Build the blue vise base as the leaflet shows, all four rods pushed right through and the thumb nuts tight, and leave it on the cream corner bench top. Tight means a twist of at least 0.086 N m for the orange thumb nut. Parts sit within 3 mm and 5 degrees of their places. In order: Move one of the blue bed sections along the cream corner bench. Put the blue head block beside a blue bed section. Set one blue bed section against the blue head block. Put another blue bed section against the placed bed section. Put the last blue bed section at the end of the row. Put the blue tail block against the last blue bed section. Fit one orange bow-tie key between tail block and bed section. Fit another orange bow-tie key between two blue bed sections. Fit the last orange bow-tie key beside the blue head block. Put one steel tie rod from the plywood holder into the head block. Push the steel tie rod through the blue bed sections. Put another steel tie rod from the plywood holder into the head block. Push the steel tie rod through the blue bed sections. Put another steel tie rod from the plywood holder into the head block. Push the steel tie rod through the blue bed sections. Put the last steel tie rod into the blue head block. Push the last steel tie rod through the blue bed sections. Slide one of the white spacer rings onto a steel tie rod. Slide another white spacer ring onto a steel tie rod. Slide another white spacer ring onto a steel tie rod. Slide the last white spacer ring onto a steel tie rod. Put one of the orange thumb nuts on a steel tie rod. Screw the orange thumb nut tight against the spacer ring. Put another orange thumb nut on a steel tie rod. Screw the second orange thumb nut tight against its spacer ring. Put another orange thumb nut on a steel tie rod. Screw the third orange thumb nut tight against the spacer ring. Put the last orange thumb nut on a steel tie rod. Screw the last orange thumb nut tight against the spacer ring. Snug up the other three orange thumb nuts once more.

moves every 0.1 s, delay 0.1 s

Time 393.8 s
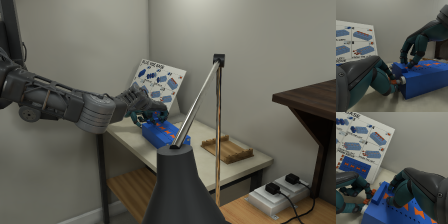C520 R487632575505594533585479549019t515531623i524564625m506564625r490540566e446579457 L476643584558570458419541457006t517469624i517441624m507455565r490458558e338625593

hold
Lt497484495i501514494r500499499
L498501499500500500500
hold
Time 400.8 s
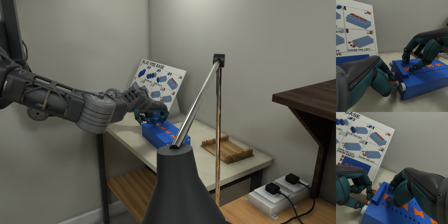C520 R487632575505594533585479549019t515531625i524564625m506564625r490540566e446579457 L476642584537576447412510454003t516467622i518444622m506456569r490459560e346623594

Li500504499
hold
Lt500504500i500500499
Rt495483501 Lt500505500i500499500
Rt495482501 Lt501505500i500498500
Lt501502500i500498500
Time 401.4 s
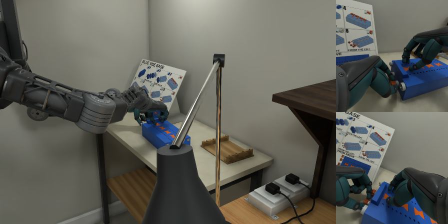C520 R487632575505594533585479549019t515531624i524564625m506564625r490540566e446579457 L476642584537576447412510454007t516471623i517442622m506456569r490459560e346623594

Li500498500
Li500498500
Li500498500
hold
Lt499502501i499496502m500500502r500501502
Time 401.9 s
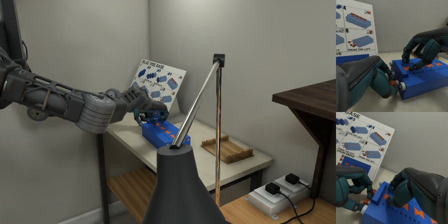C520 R487632575505594533585479549019t515531624i524564625m506564625r490540566e446579457 L476642584537576447412510454010t516472623i517439622m506456569r490459560e346623594

Lt499503501i498494502m500500504r500501504
Lt499504501i498493502r500501504
Li499495501r500500503
Rt495481502 Li499497501m500500502r500500502
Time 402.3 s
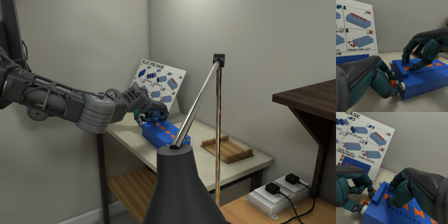C520 R487632575505594533585479549019t515531624i524564625m506564625r490540566e446579457 L476642584537576447412510454018t516476624i516431625m506456573r490460565e346623594

hold
Lt500494499i500504499
L498502499501500500500t500497501i500503500
Lt500495500i501506499
L498503499t500501501i500500501
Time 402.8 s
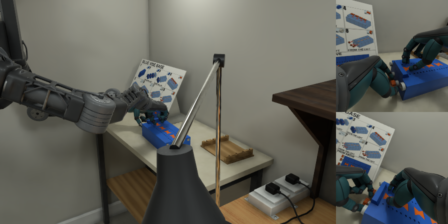C520 R487632575505594533585479549019t515531624i524564625m506564625r490540566e446579457 L476642584537577447412511454014t515473624i515433625m506456574r490460566e346623594

L498506499499500501500t500495499i500505499m500500499r500500499
L498508499499500502500t499501500i499498500m500500501r500500501
L498506499m500500501
Lr500500501
